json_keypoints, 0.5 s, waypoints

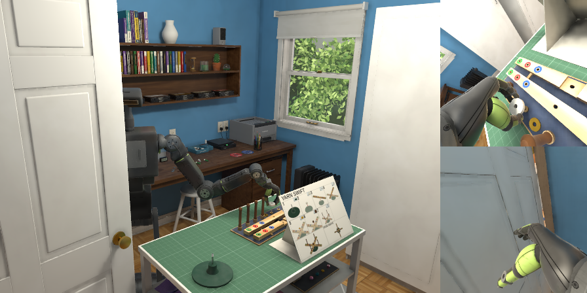R 391 -281 536, 70 51 -50, 69 -66 29, 96, tips 15 -12 123, 21 106 124, 4 106 125, -13 107 122, -28 104 102. L 203 743 78, 0 0 -100, 19 -98 0, 32, tips 14 -21 124, 25 -67 126, 5 -68 125, -10 -40 59, -21 -40 53. Base. Camera 1803 33 886, -93 24 -27, 25 97 1
{"right": {"points": [307.0, -341.6, 595.8, 351.0, -242.1, 518.9, 431.1, -319.0, 552.6], "thumb": [14.9, -12.0, 123.1], "index": [21.1, 105.6, 124.2], "middle": [3.9, 106.3, 125.3], "ring": [-12.5, 106.7, 121.6], "little": [-28.1, 104.4, 102.2]}, "left": {"points": [203.8, 743.6, 197.7, 208.2, 717.8, 77.8, 198.5, 768.5, 77.7], "thumb": [14.4, -20.9, 124.4], "index": [24.6, -67.3, 125.7], "middle": [5.4, -67.7, 125.4], "ring": [-9.7, -40.2, 59.2], "little": [-21.0, -39.9, 53.5]}, "base": [0.0, 0.0, 0.000]}

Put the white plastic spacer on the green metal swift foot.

{"right": {"points": [307.0, -342.5, 595.5, 351.0, -242.8, 518.8, 431.1, -319.8, 552.4]}, "left": {"points": [246.1, 702.3, 301.4, 249.2, 683.4, 181.5, 242.5, 719.9, 181.4], "thumb": [17.7, -50.1, 115.3], "index": [22.1, -51.1, 120.8], "middle": [5.2, -53.4, 120.2], "ring": [-9.7, -41.3, 56.5], "little": [-21.2, -40.8, 51.2]}, "base": [0.2, -0.2, 0.000]}
